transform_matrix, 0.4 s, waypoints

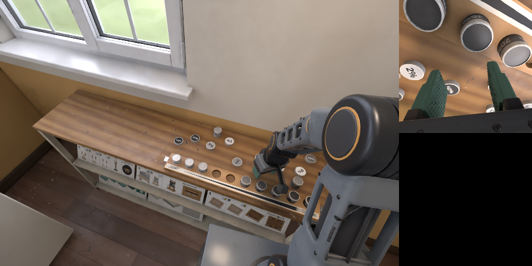R 413 40 75, 8 6 -100, -52 86 1, 54. Base. Camera 14 186 718, 62 16 -77, 25 -97 0
matrix: -0.851 -0.518 0.079 0.413 -0.516 0.855 0.055 0.040 -0.096 0.006 -0.995 0.075; gripper: 0.054
base: 0.000 0.000 0.000

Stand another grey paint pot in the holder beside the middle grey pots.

matrix: -0.997 -0.081 -0.004 0.427 -0.081 0.997 0.002 -0.098 0.004 0.003 -1.000 0.066
